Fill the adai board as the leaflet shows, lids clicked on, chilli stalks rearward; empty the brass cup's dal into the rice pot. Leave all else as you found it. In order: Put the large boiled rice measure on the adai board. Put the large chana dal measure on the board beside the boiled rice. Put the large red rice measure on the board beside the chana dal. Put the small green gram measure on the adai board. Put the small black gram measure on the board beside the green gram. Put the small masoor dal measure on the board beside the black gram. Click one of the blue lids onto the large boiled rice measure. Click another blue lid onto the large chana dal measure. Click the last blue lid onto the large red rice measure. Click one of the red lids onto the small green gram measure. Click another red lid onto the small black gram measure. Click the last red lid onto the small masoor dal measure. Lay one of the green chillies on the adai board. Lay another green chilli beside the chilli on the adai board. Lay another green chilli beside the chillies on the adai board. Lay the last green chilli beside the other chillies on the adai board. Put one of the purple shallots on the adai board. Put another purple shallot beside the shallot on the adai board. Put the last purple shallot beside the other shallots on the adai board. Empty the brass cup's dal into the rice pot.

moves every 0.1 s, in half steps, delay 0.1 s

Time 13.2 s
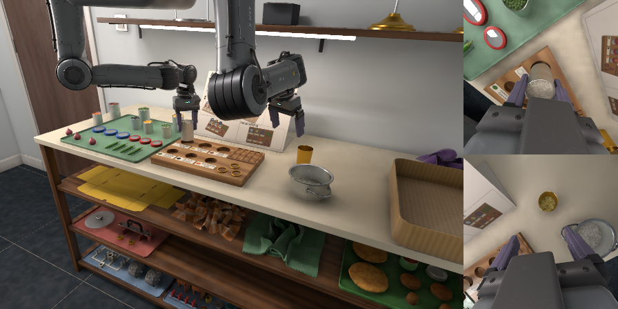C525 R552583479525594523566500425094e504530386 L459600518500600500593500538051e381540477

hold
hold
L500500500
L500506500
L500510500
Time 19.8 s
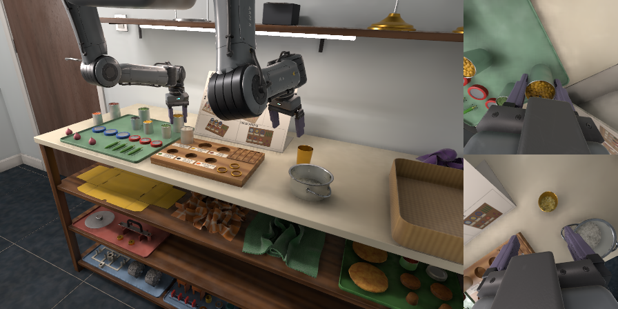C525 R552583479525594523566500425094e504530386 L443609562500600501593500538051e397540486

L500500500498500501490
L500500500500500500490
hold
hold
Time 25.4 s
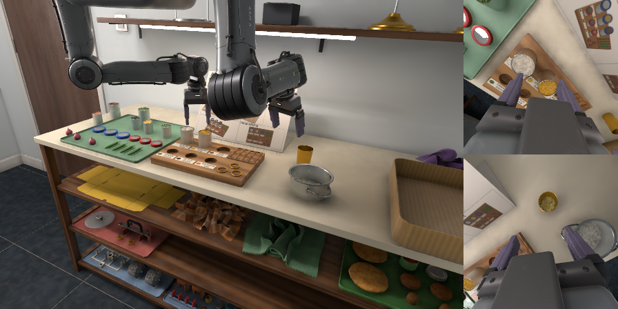C525 R552583479525594523566500425094e504530387 L468592518501600500597499523070e387540483

L406492572498474501500
L406498572500474500500
L406502572501472502500
L404502573501472502500
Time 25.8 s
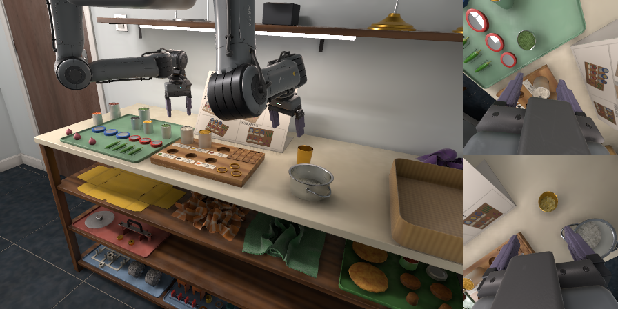C525 R552583479525594523566500425094e504531387 L444590536501600499589500545070e378539477

L407500574501472502500
L407500574501472502500
L405502575500472500500
L406502572500474500500
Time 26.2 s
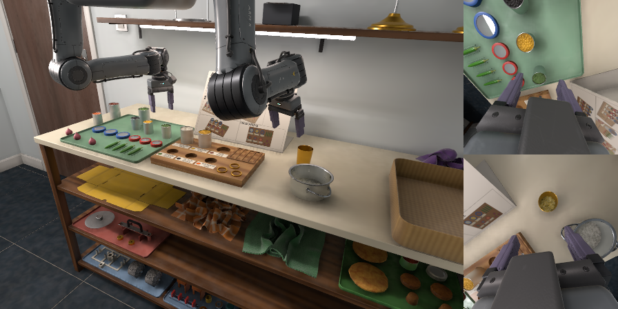C525 R552583479525594523566500425094e504530386 L423590552501600499578500563070e380540475

L406502572501472502500
L405500575501472502500
L405500575501472502500
L407500574501472502500
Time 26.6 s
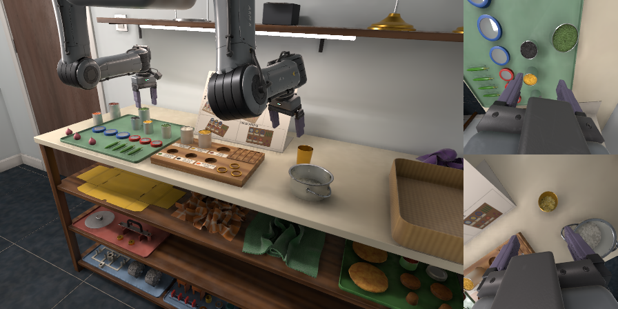C525 R552583479525594523566500425094e504530386 L405590566501600499565500576070e383540479

L407500574501474502500
L407500574501474502500
L407500574501472502500
L406500572500472500500
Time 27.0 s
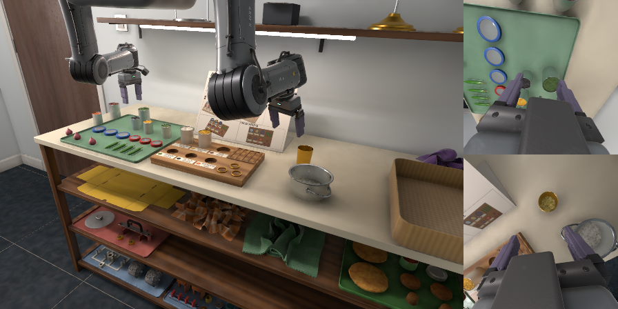C525 R552583479525594523566500425094e504530386 L382591584500600499545500589070e385538496

L406500572502474499500
L406500572503474501500
L409504570501474502500
L424516559501478502500
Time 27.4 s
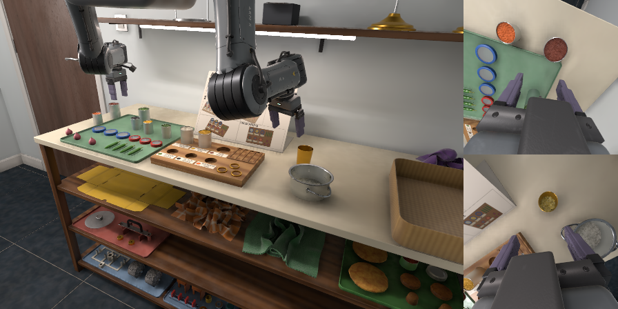C525 R552583479525594523566500425094e504530386 L361591599501600500526500596070e383532514

L446528544501484502500
L473530522501490502500
L490524507
L500516500
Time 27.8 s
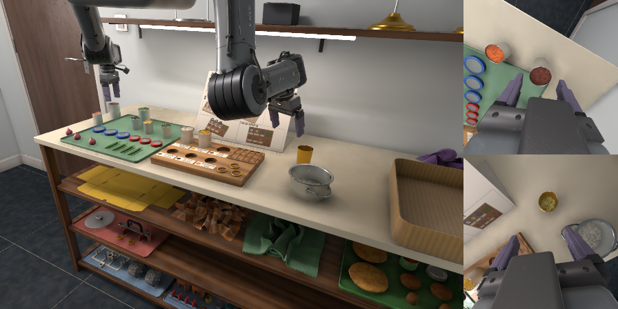C525 R552583479525594523566500425094e504530386 L353597606500600500518500598070e382528523

hold
hold
hold
L500518500
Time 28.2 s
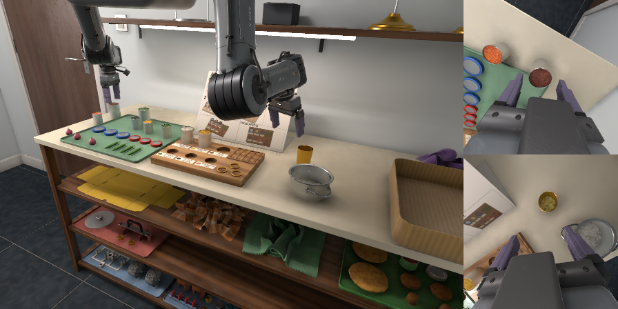C525 R552583479525594523566500425094e504530386 L354598605500600500518500598070e382528523

L502536499
L504548498
L503550501500500500460
L501536502500500500460
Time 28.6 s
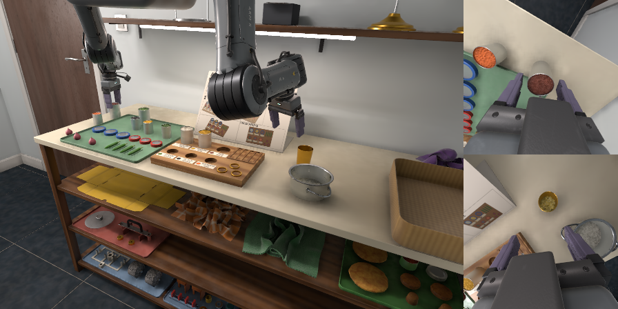C525 R552583479525594523566500425094e504530386 L354607605500600500518500598070e384526526

L498518501500500500460
L500508500
L500504500500500500460
L500500500500500500460
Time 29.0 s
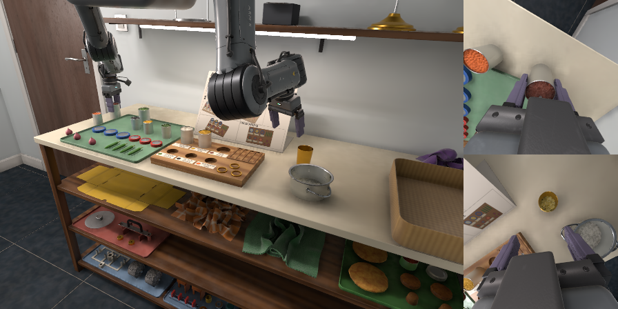C525 R552583479525594523566500425094e504530386 L354610606500600500518500598051e383525527

L500500500500500500490
L502500499500500500490
L502500499500500500490
hold
L500500500
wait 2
L500478500
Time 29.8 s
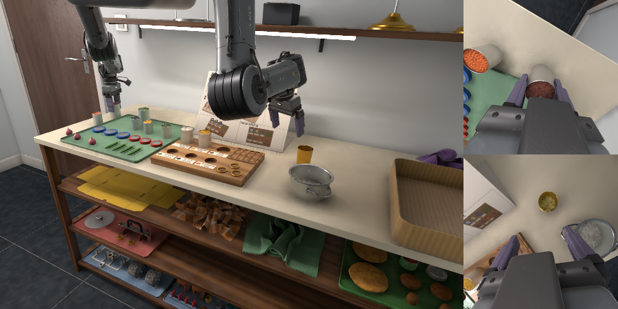C525 R552583479525594523566500425094e504530386 L354610605500600500518500598051e383526527

L501454497
L516428488500506500500
L538414473500510500500
L564424454500516500500
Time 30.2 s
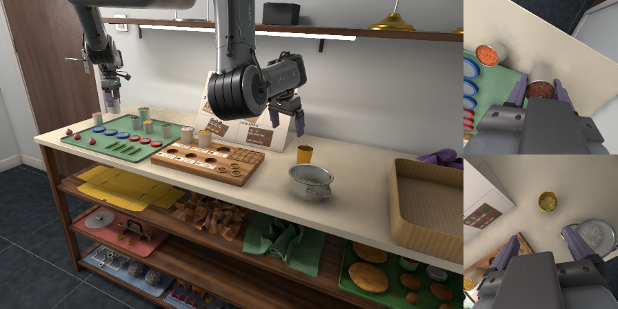C525 R551583479525594523566500425094e504531387 L355600604500600500520500598051e384529522

L584444440500522500500
L592464433497524499500
L595476430497526499500
L595482430499526498500
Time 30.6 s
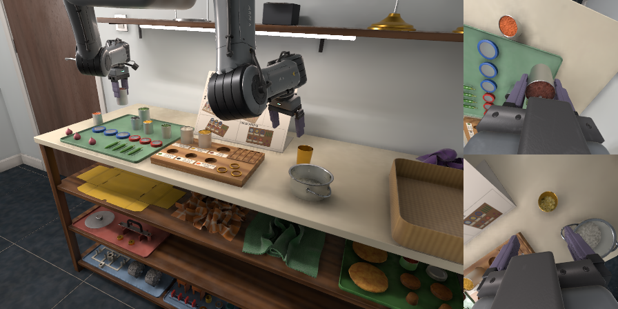C525 R552583479525594523566500425094e504531387 L375587590500600500537500593051e382537501

L599488428499526498500
L599494428500526500500e498510436
L597494429500526500500
L597494429500526500500
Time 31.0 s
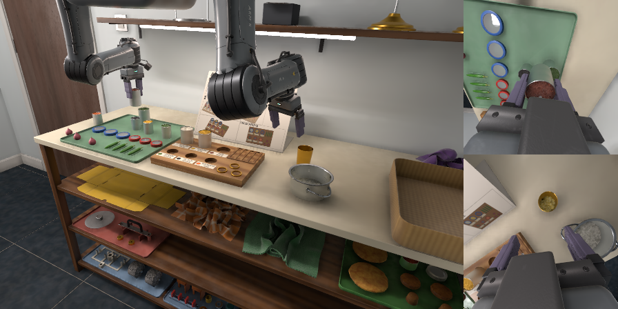C525 R552583479525594523566500425094e504530386 L396584575500600501554500584051e381539487

L598494431498526501500
L598494431497526499500
L598494431499526498500
L597494429499526498500
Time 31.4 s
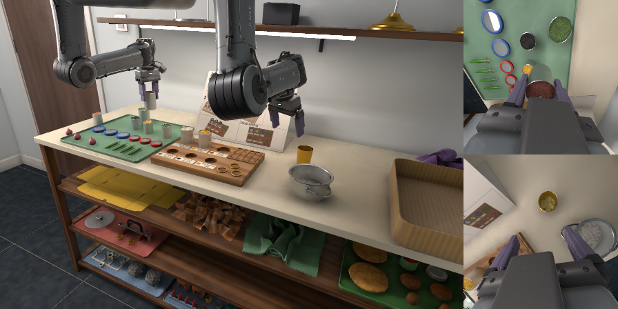C525 R552583479525594523566500425094e504530386 L418583559500600500570500572051e377539481

L595494430500526500500
L598494431500526500500
L598494431500526500500
L598494431499526498500
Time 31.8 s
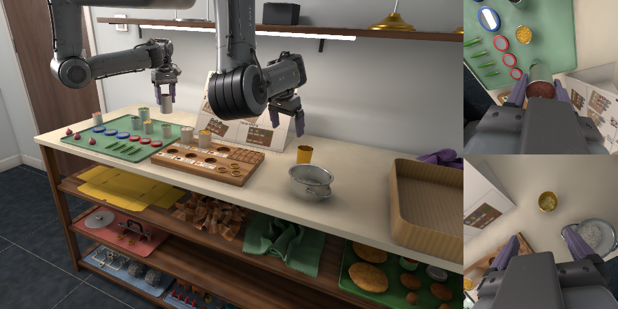C525 R552583479525594523566500425094e505530386 L439582543499600500582500557051e376539482

L598494431499526498500
L599494430499526498500
L600494430500526500500
L599496430500526500500
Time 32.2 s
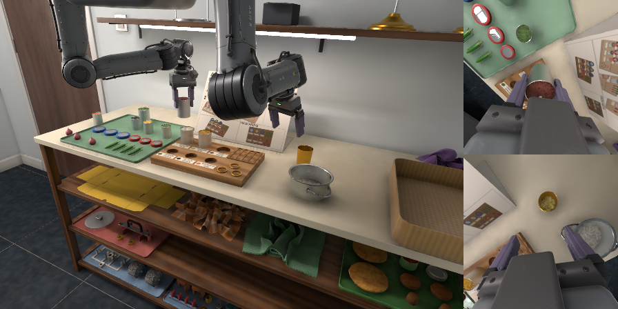C525 R552583479525594523566500425094e505530386 L460580528500600500592500539051e384540487

L598500431499526498500
L597508429499526498500
L596520432500524500500
L590538437500522500500
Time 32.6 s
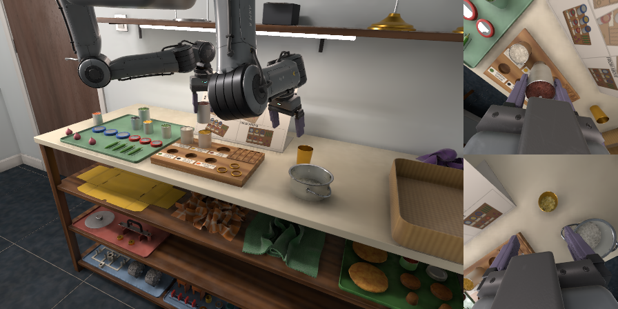C525 R552583479526594523566500425094e505530386 L481582512500600500598500521051e398539488

L580556444499520498500
L551568462499514498500
L524568482502508499500
L507552497
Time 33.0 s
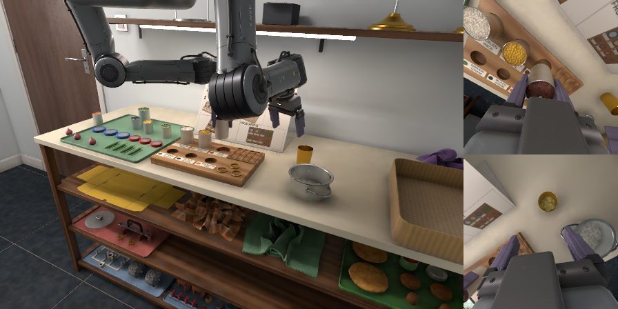C525 R552583479526594523566500425094e505530386 L496594502499600500600501508051e408538483

L503530501
L501514502
L500506500
hold
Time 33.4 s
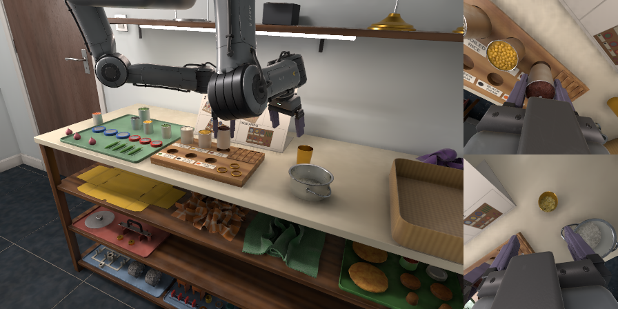C525 R552583479525594523566500425094e505530386 L496600501500600500600500508051e409538482

hold
hold
L498502501
L498506501
L500510500
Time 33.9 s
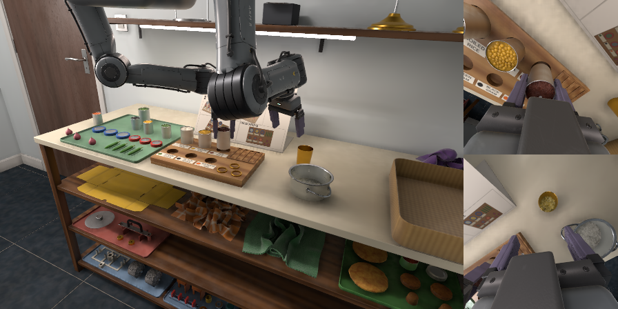C525 R552583479525594523566500425094e504530386 L496601501500600500600500508051e409538482

L502510499
L500510500
L500510500
L500510500
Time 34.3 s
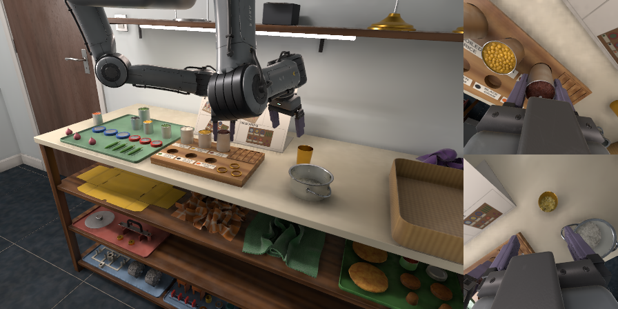C525 R552583479525594523566500425094e504530386 L496604501500600500600500508051e409538482

L501510502
L500510500
L500510500
L500510500
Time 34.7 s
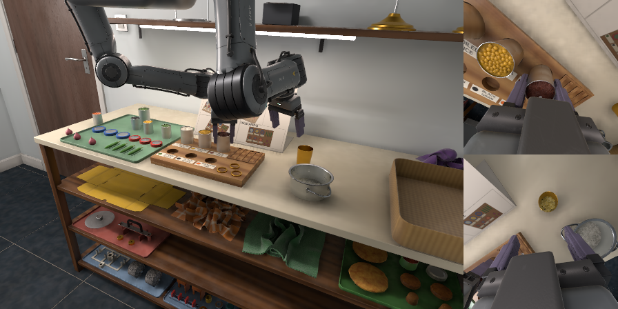C525 R552583479525594523566500425094e504530386 L496606501500600500600500508051e410538481

L500508500
hold
L500500500
hold
hold
L500502500500500500512
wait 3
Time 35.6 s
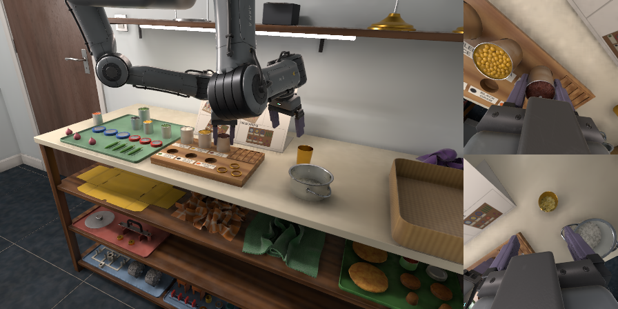C525 R552583479525594523566500425094e505530386 L496607502500600500600500508051e410538481

hold
hold
L500492500
L500474500
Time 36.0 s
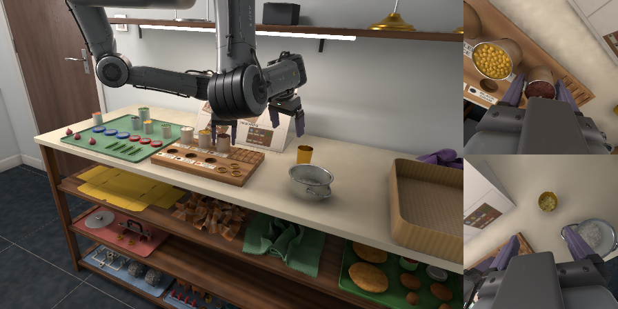C525 R552583479525594523566500425094e504530386 L496607501500600500600500508063e410538481

L494454505
L476440516
L455440531498500501497
L427456546
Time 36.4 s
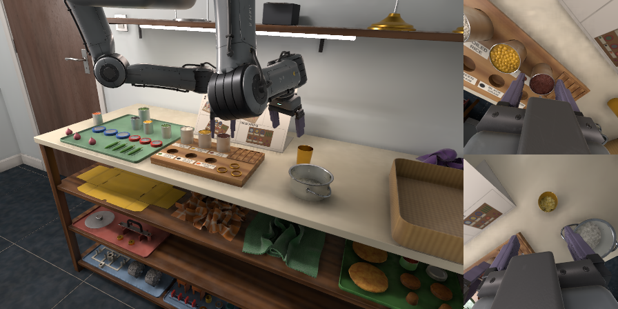C525 R552583479525594523566500425094e504530386 L494598503500600501600500508063e406538483

L408476558
L400492564
L398502565
L400506564
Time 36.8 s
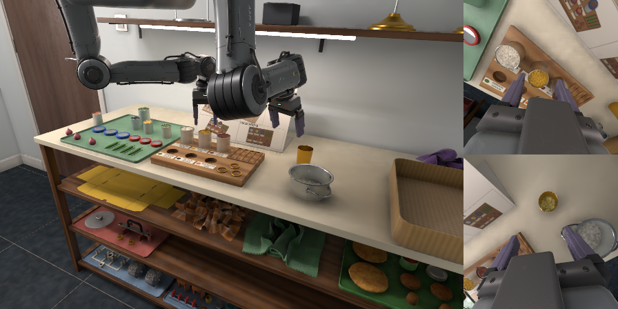C525 R551583479525594523566500425094e504530386 L473592516500600499600500507060e388540481

L400508564
L401506566
L401508566
L403512562
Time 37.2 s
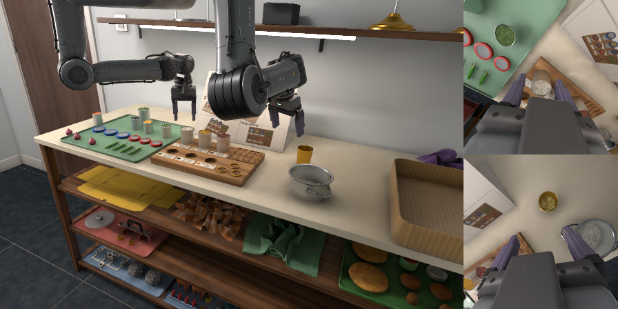C525 R552583479525594523566500425094e504530386 L451593531500600499600500507060e380539474

L413518555
L436528542
L461534525
L483528510
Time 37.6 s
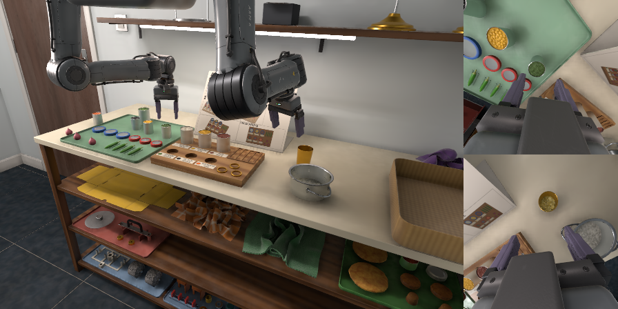C525 R551583479525594523566500425094e504530386 L434598541500600499600500508060e381539469

L496518502
hold
hold
hold
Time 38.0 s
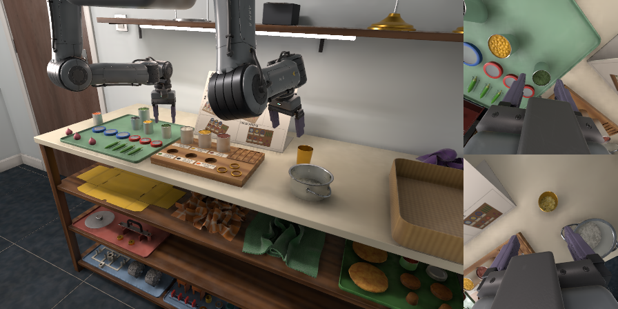C525 R552583479525594523566500425094e504530386 L433602542500600500600500507060e381539469

L502518499
L504536498
L504546498
L502548499502500499460
